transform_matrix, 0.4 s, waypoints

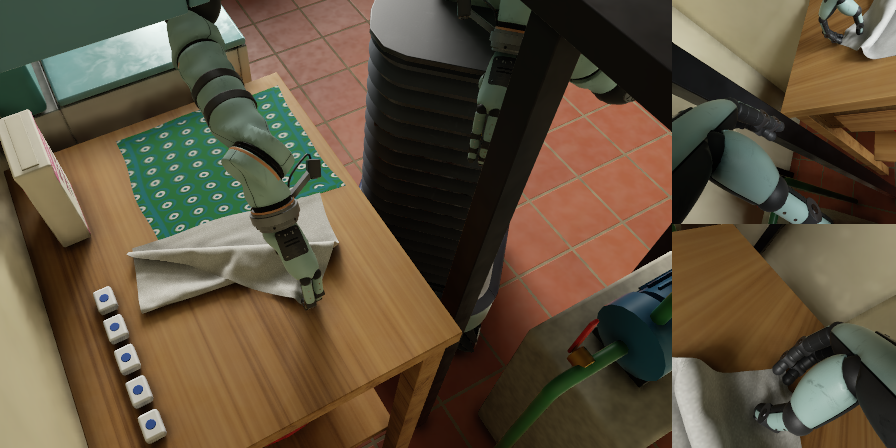R 514 -140 13, 0 0 -100, 74 68 0, 30, tips 13 18 104, 18 61 105, 4 61 105. L 275 52 145, 0 0 -100, -100 0 0, 81, tips 13 10 103, 18 -89 104, 3 -89 105. Camera 904 21 783, -54 -16 -83, -28 96 0
right matrix: -0.676 0.737 0.000 0.514 0.737 0.676 -0.002 -0.140 -0.001 -0.002 -1.000 0.013; gripper: 0.030; thumb: 0.013 0.018 0.104; index: 0.018 0.061 0.105; middle: 0.004 0.061 0.105
left matrix: 0.002 -1.000 -0.002 0.275 -1.000 -0.002 0.002 0.052 -0.002 0.002 -1.000 0.145; gripper: 0.081; thumb: 0.013 0.010 0.103; index: 0.018 -0.089 0.104; middle: 0.003 -0.089 0.105

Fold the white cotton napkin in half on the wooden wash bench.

right matrix: -0.671 0.741 0.000 0.512 0.741 0.671 -0.004 -0.142 -0.003 -0.002 -1.000 0.011; gripper: 0.022; thumb: 0.013 0.022 0.104; index: 0.018 0.057 0.105; middle: 0.004 0.056 0.105
left matrix: 0.002 -1.000 -0.001 0.276 -1.000 -0.002 0.001 0.051 -0.001 0.001 -1.000 0.145
